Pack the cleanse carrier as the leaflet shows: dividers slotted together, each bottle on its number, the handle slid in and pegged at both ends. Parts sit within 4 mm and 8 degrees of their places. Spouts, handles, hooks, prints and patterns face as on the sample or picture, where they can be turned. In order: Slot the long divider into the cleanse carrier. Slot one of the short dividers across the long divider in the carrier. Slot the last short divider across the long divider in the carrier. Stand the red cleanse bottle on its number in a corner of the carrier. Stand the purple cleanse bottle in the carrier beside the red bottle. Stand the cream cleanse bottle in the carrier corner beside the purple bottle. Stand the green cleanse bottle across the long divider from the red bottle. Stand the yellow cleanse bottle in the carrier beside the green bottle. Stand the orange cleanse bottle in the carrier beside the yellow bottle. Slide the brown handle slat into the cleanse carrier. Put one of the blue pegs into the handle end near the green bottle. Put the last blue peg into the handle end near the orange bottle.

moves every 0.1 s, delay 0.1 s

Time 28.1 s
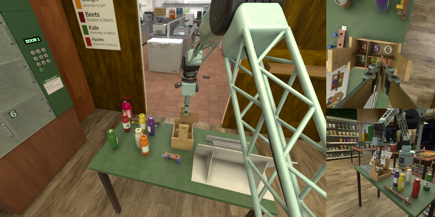C535 R537650451501600500517500599002e544502352

R489508503
R497516501
R501516500
R500512499500500501500
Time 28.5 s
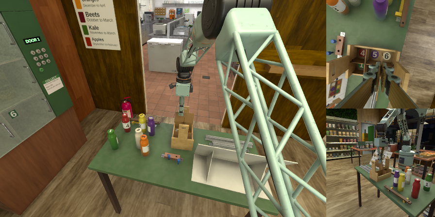C535 R531653453501600500516500599002e541504354

R500506499
R500503500
hold
hold
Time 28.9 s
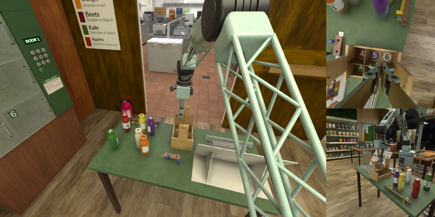C535 R531656452500600500516500599002e541506355

R500506500
R499512500
R499517501
R500516500
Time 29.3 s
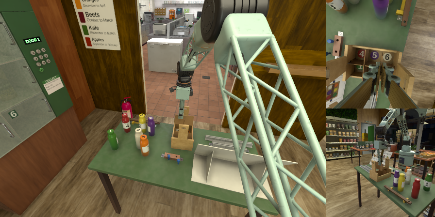C535 R531658452500600500516500599002e541507356

R500516500
R500516500
R500517500
R500518500
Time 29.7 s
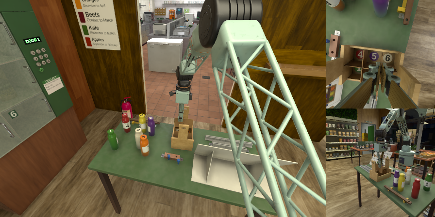C535 R531666452500600500516500599002e541510359

R500518500
R500518500
R500519500
R500518500
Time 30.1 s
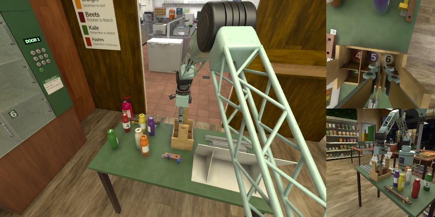C535 R531673453500600500516500599002e540514362

R500518500
R500517500
R500516500
R500512499
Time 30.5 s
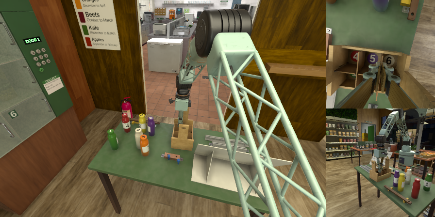C535 R531680453500600500516500599002e540518364

hold
R500502500
R500502500
hold
R500500500
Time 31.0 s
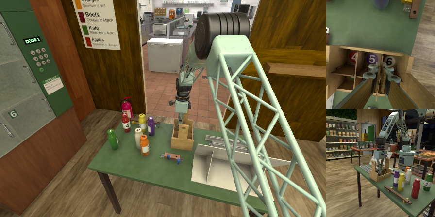C535 R531683452500600500516500599002e540520365

hold
hold
hold
R500500500500500500510
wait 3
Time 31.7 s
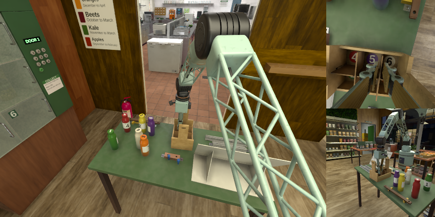C535 R531683452500600500516500599016e540520365

hold
R500495500
R500488500
R500479500
R500474500
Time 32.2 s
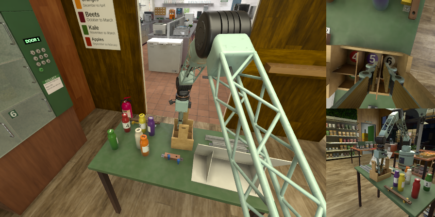C535 R531680452500600500516500599016e540518364

R500478500500502500500
R500485500500506500500
R500490500499511500500
R500489500499515500500
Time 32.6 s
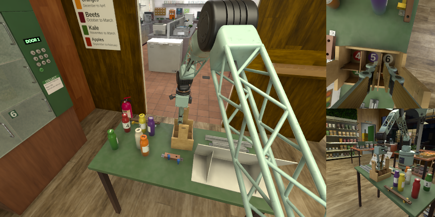C535 R531671452500600501520499598016e541513360

R500487500500518500500
R500488500500519500500
R500488500500518500500
R500488499500518500500
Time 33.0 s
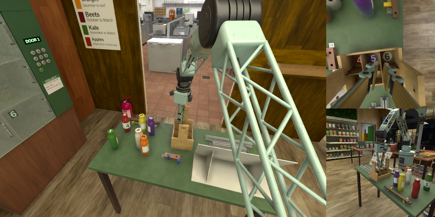C535 R531666452500600500544500590016e541510359

R501489497500518500500
R502490496499518500540
R503491495499519500540
R503491494500519500540
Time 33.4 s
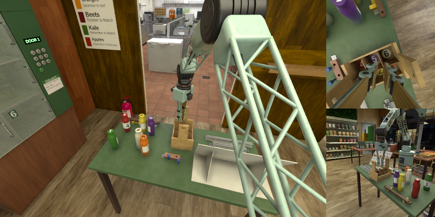C535 R531661451500600500567500574016e541507356

R504492491500518500534
R505493491500518500500
R505494491499518500500
R505493490499518500500
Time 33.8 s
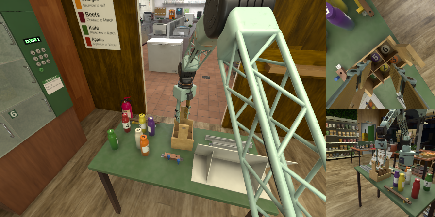C535 R533658448500600501583500555057e542503353

R505493490499518500500
R505493490500519500500
R505493491500519500500
R505493490499518500500
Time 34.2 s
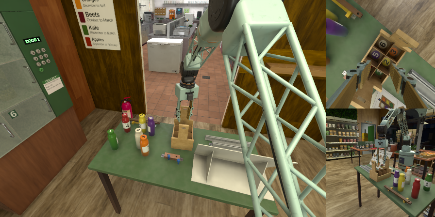C535 R535655444500600500595500530057e544499350

R505494490499518500500
R505494491499518500500
R504494491499516500500
R503495493499513500500
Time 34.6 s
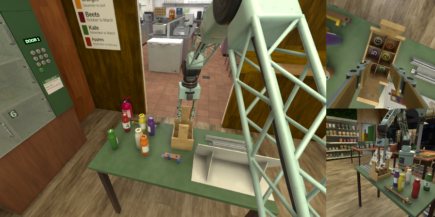C535 R537652440500600501600500498057e545495346

R502497495500509500500
R502498497500505500500
R501499498499502500500
hold
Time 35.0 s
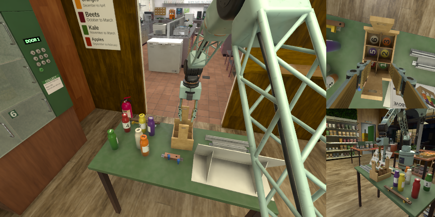C535 R539650437500600501599501484057e546493344

hold
R500500500500500499500
hold
R500500500500500500500
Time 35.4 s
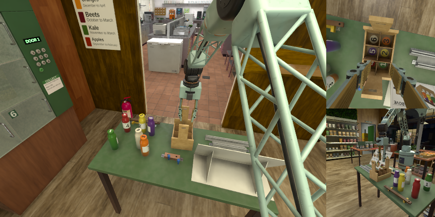C535 R539650437500600500599500483058e546493345

hold
R500500500
B500503500
B500510500
